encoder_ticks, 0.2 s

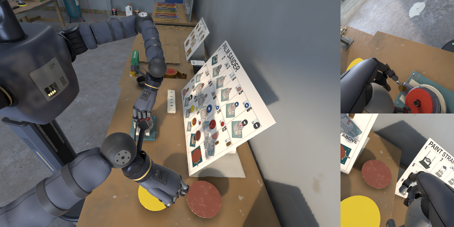R joints 72 50 -63 103 54 -80 48, 602 -238 153, 0 0 -100, 100 0 0, 38, tips 15 11 114, 15 84 115, 6 43 74, -10 40 66, -21 39 59. L joints 102 39 -108 107 122 -55 -50, 428 69 111, -2 8 -100, 27 96 8, 37, tips 15 -11 124, 15 -82 126, 6 -44 74, -10 -40 66, -22 -40 59. Torso joints 682. Base. Camera 624 -430 656, -10 70 -70, 98 20 6
2868,2622,1328,3224,2665,1141,2594,38,15,11,114,15,84,115,6,43,74,-10,40,66,-21,39,59,3204,2492,817,3269,3440,1422,1479,37,15,-11,124,15,-82,126,6,-44,74,-10,-40,66,-22,-40,59,682,0,0,2048

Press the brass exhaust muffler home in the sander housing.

2867,2622,1328,3224,2664,1141,2594,38,15,11,114,15,83,115,6,44,73,-10,40,66,-21,39,59,3254,2522,766,3338,3343,1510,1689,37,15,-11,124,15,-82,126,6,-44,74,-10,-40,66,-21,-39,60,682,0,0,2048
